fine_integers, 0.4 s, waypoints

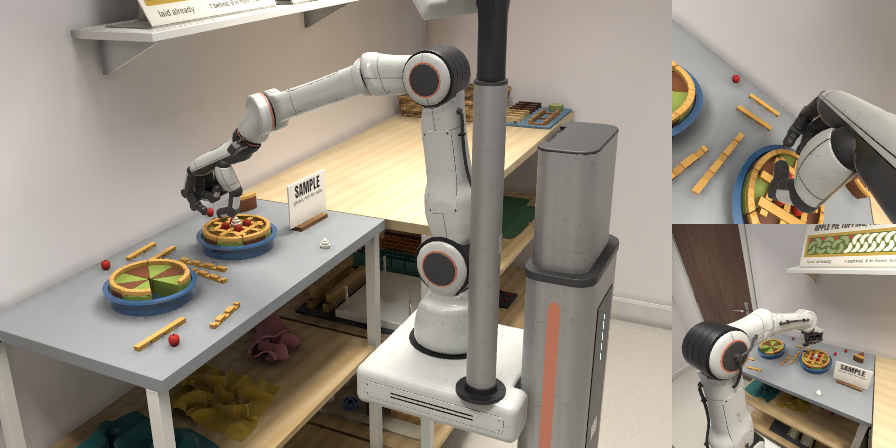R 643 13 952, 6 1 -100, 99 9 6, 11, tips 24 43 155, 25 90 156, 9 62 105, -14 57 94, -30 56 85. Base. Camera -468 1327 1564, 48 -80 -35, -86 -50 -4
64331,1306,95231,20923,22916,732,1124,2382,4325,15459,2468,8995,15647,886,6162,10520,-1404,5686,9399,-3008,5561,8481,0,0,0

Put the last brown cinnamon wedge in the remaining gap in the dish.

70185,-12478,94316,23040,20700,596,1183,2386,4332,15458,2462,8923,15588,874,6192,10504,-1413,5683,9407,-3043,5576,8412,-6,3,0
